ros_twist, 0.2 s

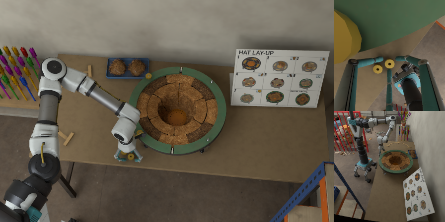R -89 -507 12, 0 0 -100, -40 92 0, 44, tips 0 -28 199, 25 14 200, -25 14 200. Base. Camera -591 15 1748, 23 -41 -88, -89 -46 -2

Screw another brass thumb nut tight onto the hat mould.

twist: {linear: {x: 0.001, y: 0.003, z: 0.001}, angular: {x: 0.00, y: 0.00, z: 0.00}}
gripper: {position: 0.040}
thumb: {thumb_x: 0.000, thumb_y: 0.011, thumb_z: 0.001}
index: {index_x: -0.014, index_y: -0.005, index_z: 0.000}
middle: {middle_x: 0.013, middle_y: -0.014, middle_z: 0.000}
cmd_vel: {linear: {x: 0.000, y: 0.000}, angular: {z: 0.00}}
